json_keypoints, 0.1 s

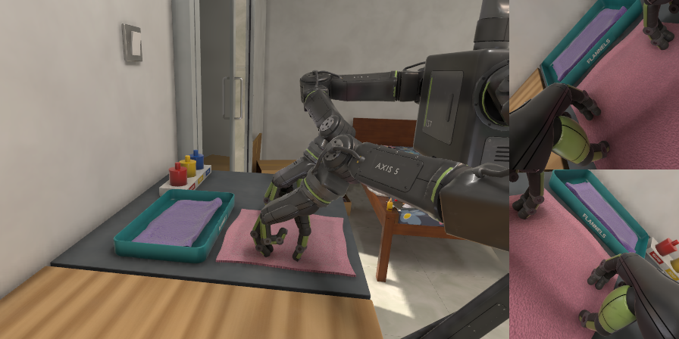R 417 27 17, 1 0 -100, 99 17 1, 40, tips 15 20 124, 24 74 125, 6 75 125, -10 40 66, -21 39 60. L 424 210 18, 1 0 -100, -97 25 -1, 40, tips 15 -19 124, 24 -74 126, 7 -74 125, -10 -40 66, -21 -39 60. Base. Camera 416 800 346, 10 -96 -28, -99 -11 2
{"right": {"points": [415.5, 27.5, 137.4, 387.5, 22.4, 17.0, 446.6, 32.3, 17.8], "thumb": [14.9, 19.6, 124.2], "index": [23.7, 74.1, 125.3], "middle": [6.3, 74.8, 125.2], "ring": [-10.0, 39.9, 66.1], "little": [-21.0, 38.7, 59.9]}, "left": {"points": [422.9, 210.6, 138.2, 394.5, 217.7, 18.1, 452.7, 202.9, 18.4], "thumb": [15.0, -19.1, 124.4], "index": [23.6, -73.8, 125.6], "middle": [6.5, -74.5, 125.5], "ring": [-9.9, -40.1, 66.3], "little": [-21.1, -38.7, 59.6]}, "base": [0.0, 0.0, 0.000]}

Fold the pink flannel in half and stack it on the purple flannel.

{"right": {"points": [415.1, 26.7, 133.2, 393.1, 22.7, 12.9, 440.1, 30.5, 13.5], "thumb": [14.9, 28.5, 124.2], "index": [23.7, 65.0, 125.3], "middle": [6.3, 65.8, 125.2], "ring": [-10.0, 40.4, 65.8], "little": [-20.7, 38.6, 59.9]}, "left": {"points": [422.2, 210.3, 134.3, 400.0, 215.9, 14.2, 445.9, 204.2, 14.5], "thumb": [15.0, -28.0, 124.4], "index": [23.6, -63.8, 125.6], "middle": [6.5, -65.4, 125.4], "ring": [-10.0, -40.4, 65.6], "little": [-20.8, -38.6, 59.7]}}
